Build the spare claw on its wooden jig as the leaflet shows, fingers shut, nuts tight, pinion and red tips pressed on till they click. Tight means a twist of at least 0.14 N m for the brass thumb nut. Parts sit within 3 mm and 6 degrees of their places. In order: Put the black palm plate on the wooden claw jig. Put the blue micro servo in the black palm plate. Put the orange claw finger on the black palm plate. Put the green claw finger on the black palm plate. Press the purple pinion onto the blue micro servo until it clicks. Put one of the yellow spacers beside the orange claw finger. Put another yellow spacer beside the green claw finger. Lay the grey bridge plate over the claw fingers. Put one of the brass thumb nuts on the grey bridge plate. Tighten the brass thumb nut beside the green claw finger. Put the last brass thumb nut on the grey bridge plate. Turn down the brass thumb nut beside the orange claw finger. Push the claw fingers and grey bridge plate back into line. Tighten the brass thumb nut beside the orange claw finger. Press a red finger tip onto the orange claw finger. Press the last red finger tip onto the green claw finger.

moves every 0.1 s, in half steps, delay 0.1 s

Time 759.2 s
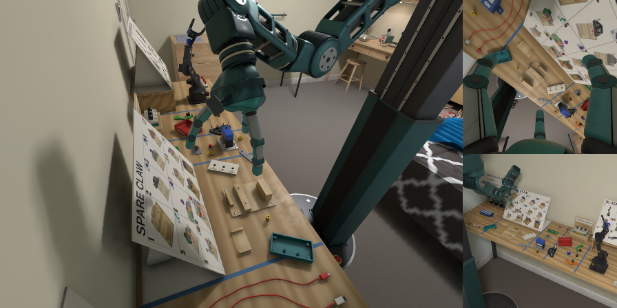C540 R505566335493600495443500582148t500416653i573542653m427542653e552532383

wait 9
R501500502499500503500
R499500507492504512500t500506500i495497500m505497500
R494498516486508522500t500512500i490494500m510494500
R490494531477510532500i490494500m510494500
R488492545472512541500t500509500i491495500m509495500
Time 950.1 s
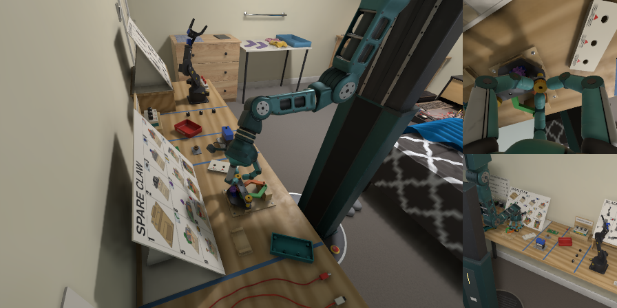C540 R514627368501600501551499586022t500479636i518511636m485509636e584558404

R497500499497408499500
R497500499499400498500
R498500501500396500500
R498500501500394500500
R500500500499394498500
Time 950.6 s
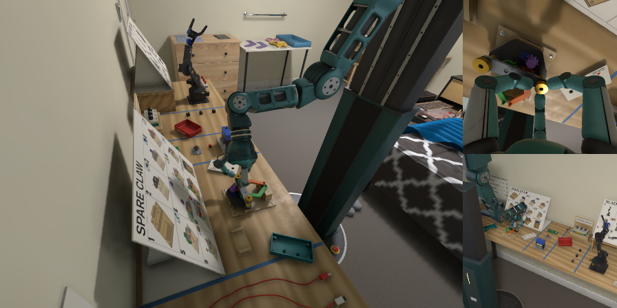C540 R513627368500600500467500594023t500479636i519511636m485509636e570554401

R499498498499394498500
R497498499502396499500
R498500501502396499500
R498500501502396499500
R499500498500398500500
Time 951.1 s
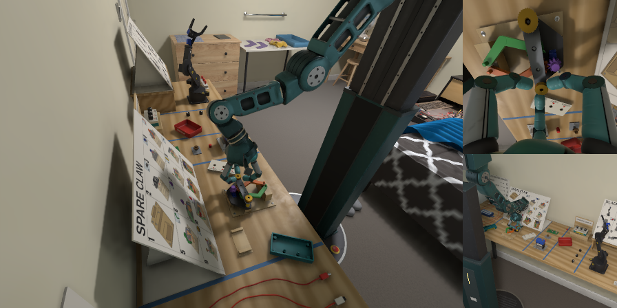C540 R513627368500600500403500525024t500479636i519511636m484509636e554545393

R499500498500398500500
R499500498501396502500m501499499
R499500498501394502500
R499500498503396501500m502499498
R499500498503396501500
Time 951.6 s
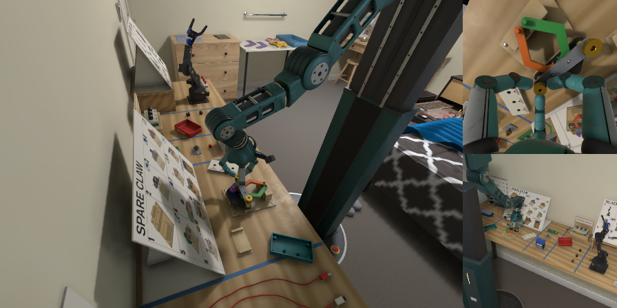C540 R513627368501600499424500435025t500479636i519511636m483510636e553542385

R499500498501396502500m503499498
R500502500499396503500
R498502501499394503500
R498500501500392504500
R498500501500392504500m501499500
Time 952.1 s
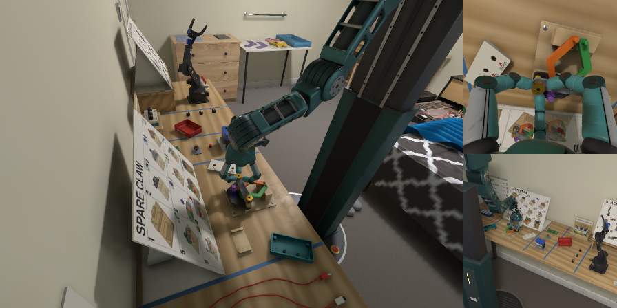C540 R513627368503600500510500401023t500479636i519511636m485509635e566549386

R498500501499394503500
R498500501499394503500
R500500500497400503500
R500500500497408503500m500500501
R498500501497416503500t500501499
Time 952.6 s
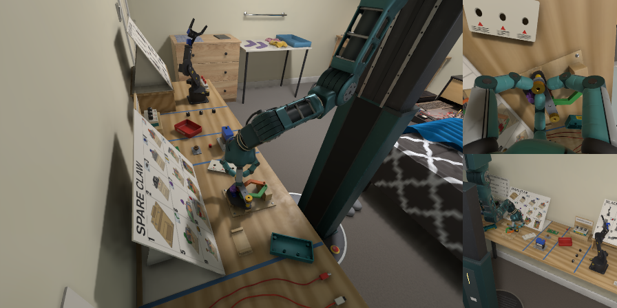C540 R514627368502600501588498453023t500479636i519511636m485508635e581557396

R497498499497424503500m499501501
R497498499498432501500
R498500501498438501500
R498500501499460503500
R500500500499484503500t500500501m498501500
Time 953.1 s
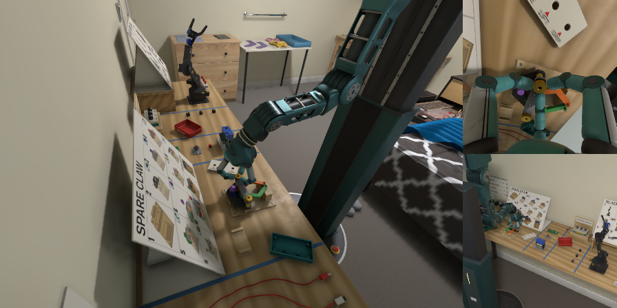C540 R513627368501600501598498519023t500479635i519511636m485509636e587558402

Rm497502500
R501500502t500499501
Rt500501501i499500501m501499501
R500502500t500505501i496498501m504498501
R500504500t500505500
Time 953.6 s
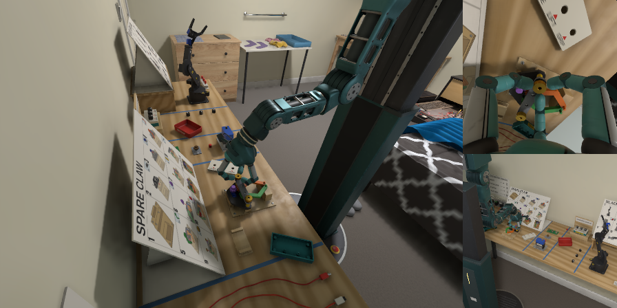C540 R513627368500600500596500526025t500479636i518511636m482510636e588559403

R500504500t500502500i495497500m505497500
Rt500499499i500500499m505497499
R502502499500520500500t500501499i498499499m501499499
R502502499502546499500t500503498i496498497m503498497
R500502500502562499500t500505498i494496497m504498497
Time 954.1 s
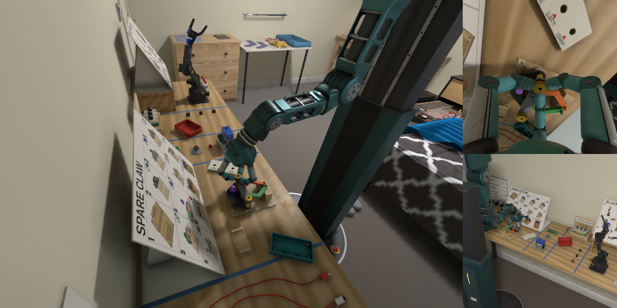C540 R513627368500600500599500516018t500481637i516509637m487508637e587558402

R500502500500568500500
R500500500500576500500t500505497i494496496m504497497
R500500500500584500500t500505497i494496496m505497496
R500502500502592499500t500506497i494496496
R500502500502598499500m505496496
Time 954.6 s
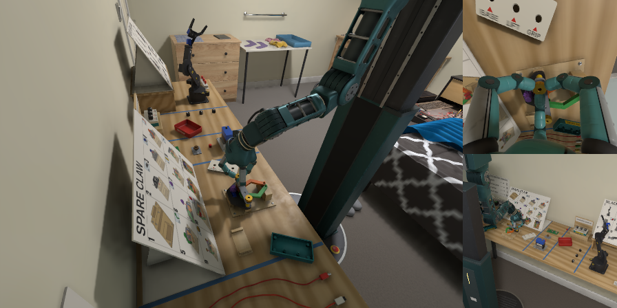C540 R513628368501600500590499455016t500482636i515509636m487507636e582557397

R500500500502604499500t500505498i494495496
R502500499502606499500i494495496
R502500499502606499500
R502500499500606500500
R502500499500604500500
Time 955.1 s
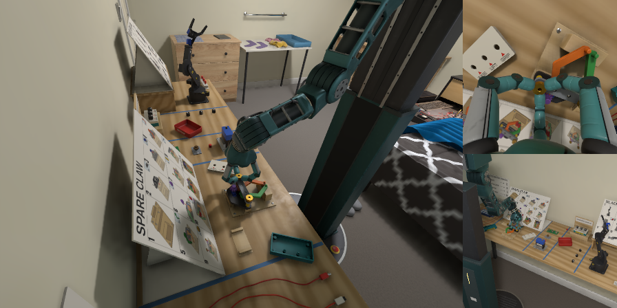C540 R513628368501600500515500401016t500482636i515509636m487507635e567550387

R501500497502602499500
R501500497502602499500i495495496m504496498
R501500497500602500500i495495496m505496498
R501500497500602500500i495495496m505496497
R501500497498604501500i495495497m505496497
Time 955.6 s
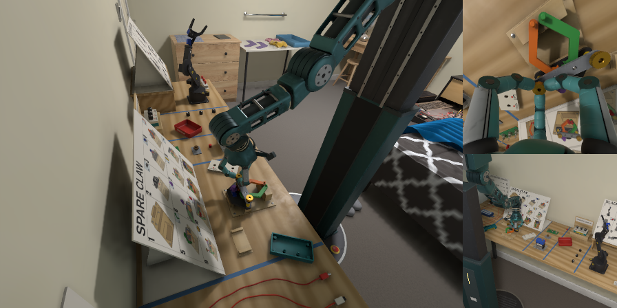C540 R513627369500600501420501440016t500482637i514508636m487508636e551540385

R501502497498602501500t500506496i495495496m505496496
R501502497498602501500i495495496m505495496
R500502496498602501500i495495496m505495496
R500502496500602500500i495495497m505495497
R500502496501604502500i495495497m505495497
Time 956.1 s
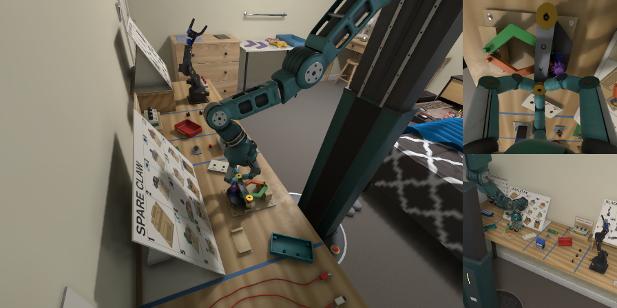C540 R513627369501600501405501530016t500483636i515508636m487508636e554545394

R502502495499606503500i495495497m505495497
R503502497499608503500i495495496m505495496
R501502497500608504500i494494496m505495496
R501502497502606504500i494494496m505495496
R500500496502604504500i494494496m505495497
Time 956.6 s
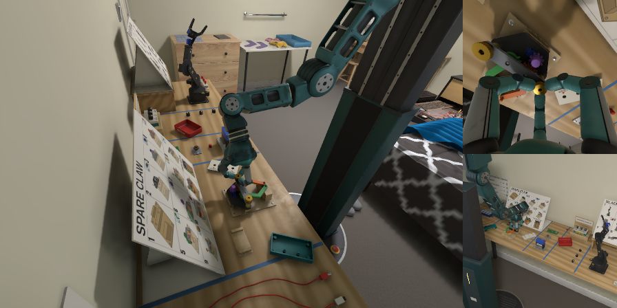C540 R513628369502600501464500593016t500483636i515509636m487508636e568553401

R498500496500598504500i494494496m505495497
R499500498500592504500i494494496m505495497
R499500498502584504500i494494496m504496497
R499498498502576504500t500504498i494494496m504496497
R499498498502568504500i494494496m504496497
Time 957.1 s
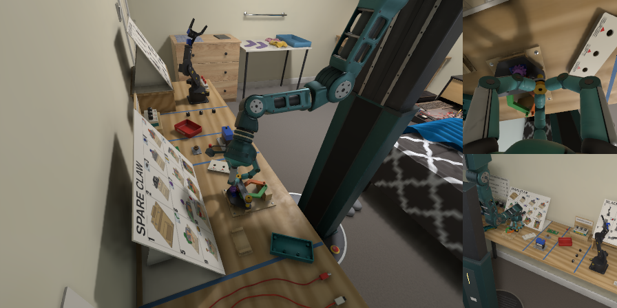C540 R513628369502600501549498587016t500483636i516509636m487507636e582558404

R499500498502562504500i494494495m504496496
R497498499500542504500t500505497i494494495m504496496
Ri494494495m504496496
Ri494494496m504496497
Rt500504498i495494497m503497498
